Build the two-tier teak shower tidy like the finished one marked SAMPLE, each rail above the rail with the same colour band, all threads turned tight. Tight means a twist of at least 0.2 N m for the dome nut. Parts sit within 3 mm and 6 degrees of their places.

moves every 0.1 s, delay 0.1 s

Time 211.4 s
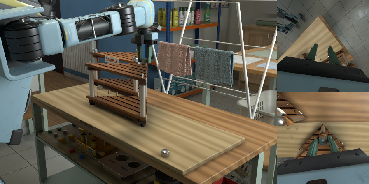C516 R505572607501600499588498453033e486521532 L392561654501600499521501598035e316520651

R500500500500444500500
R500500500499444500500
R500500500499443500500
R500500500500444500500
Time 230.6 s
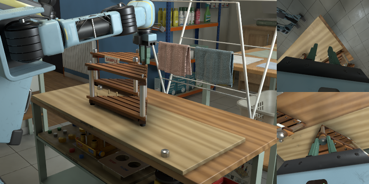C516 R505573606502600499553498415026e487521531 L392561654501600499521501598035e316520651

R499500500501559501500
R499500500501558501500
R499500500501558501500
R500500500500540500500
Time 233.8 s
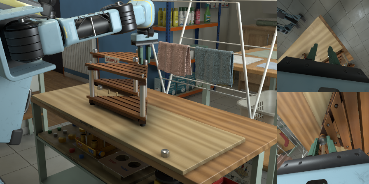C516 R505573607501600499411501455026e486519532 L392561654501600499521501598035e316520651

R500500499500510500500
R499500500500502500500
hold
hold
R499500500500480500510
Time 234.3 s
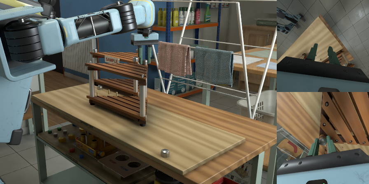C516 R505573606501600499404501470026e486519531 L392561654501600499521501598035e316520651

R499500500500460500508
R500500500500453500500
R501500500500453500500
R500500500500452500500
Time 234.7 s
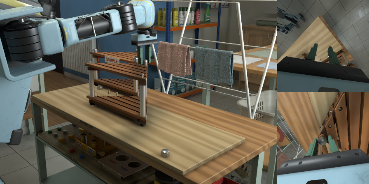C516 R505573606501600499429500430034e486520531 L392561654501600499521501598035e316520651

R500499500499452499500
R500499500499452499500
R500500500500459500466
R500501500500495500500
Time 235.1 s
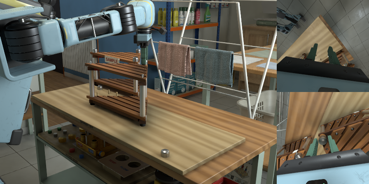C516 R505573606501600499493499400034e486520532 L392561654501600499521501598035e316520651

R500500500501534500500
R500500500501551500500
R501500500500551500500
R501500500500532500500
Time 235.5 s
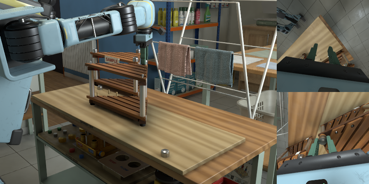C516 R505573607501600500465500406026e487520531 L392561654501600499521501598035e316520651

R500500500500512500500
hold
hold
R500500500500500500510
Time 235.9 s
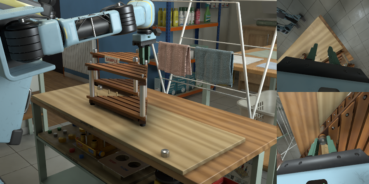C516 R505573607501600499440500420027e486520532 L392561654501600499521501598035e316520651

hold
hold
hold
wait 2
R500500500500478500500
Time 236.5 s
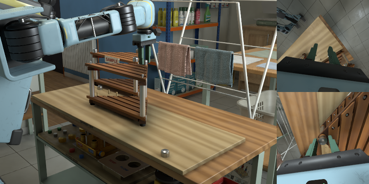C516 R505573607501600499440500420037e486520532 L392561654501600499521501598035e316520651

R500500500500457500500
R500501500500449500500
R500500500500448500500
R500500500500448500500
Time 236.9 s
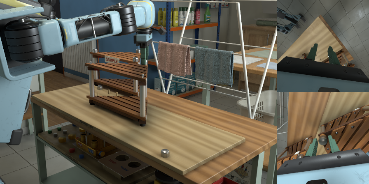C516 R505573607501600499488499401037e486521531 L392561654501600499521501598035e316520651

R500500500500448500500
R500500500499448499500
R500500500499452499500
R499500500500470500500
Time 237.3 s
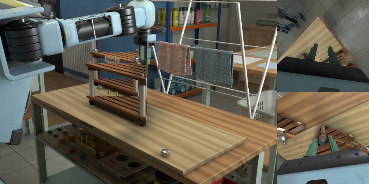C516 R505573606501600499562499421037e486521531 L392561654501600499521501598035e316520651

hold
hold
hold
R500500500500500500464
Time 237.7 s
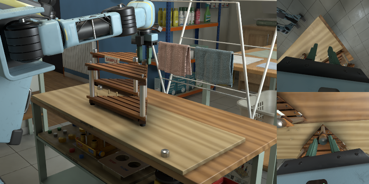C516 R505573606501600499580499440037e487521531 L392561654501600499521501598035e316520651

hold
hold
hold
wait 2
R500500500500507500500
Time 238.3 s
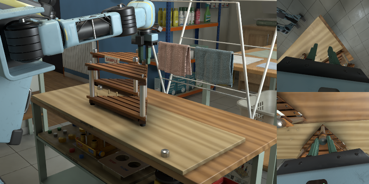C516 R505573606501600499580499440027e487521531 L392561654501600499521501598035e316520651

R500500500500512500500
R500500500500509500500
R500500501500504500500
hold
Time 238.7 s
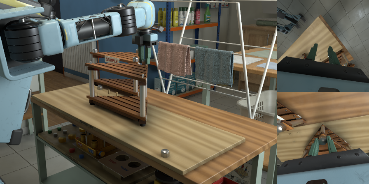C516 R505573606501600499573499432027e487521531 L392561654501600499521501598035e316520651

hold
R500500500500507500500
R500500500500512500500
R500500500500509500500
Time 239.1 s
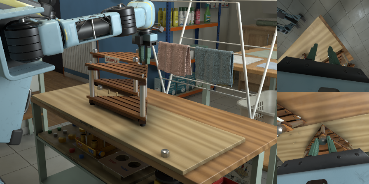C516 R505573606501600499570499428026e487521531 L392561654501600499521501598035e316520651

hold
hold
R499500500500507500500
R499500500500512500500
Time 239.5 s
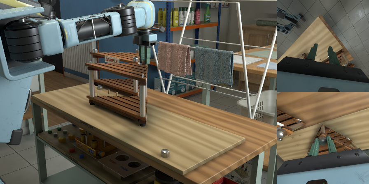C516 R505573606501600499564498423026e487521531 L392561654501600499521501598035e316520651

R500500501500509500500
R500500501500504500500
hold
hold
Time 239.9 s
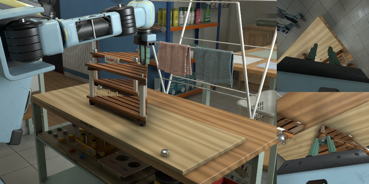C516 R505573606501600499555498416026e486521532 L392561654501600499521501598035e316520651

R500500500501507500500
R500500500501513500500
R500500500500510500500
hold
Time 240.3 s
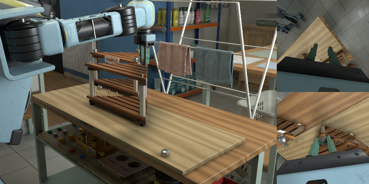C516 R505573606501600500547499412026e487521531 L392561654501600499521501598035e316520651

hold
R500500500500507500500
R500500500500513500500
R500500500500510500500
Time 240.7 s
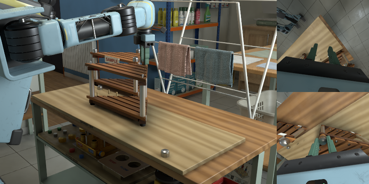C516 R505573606501600499540499409026e487521531 L392561654501600499521501598035e316520651

hold
hold
R500500500500507500500
R500500500500513501500
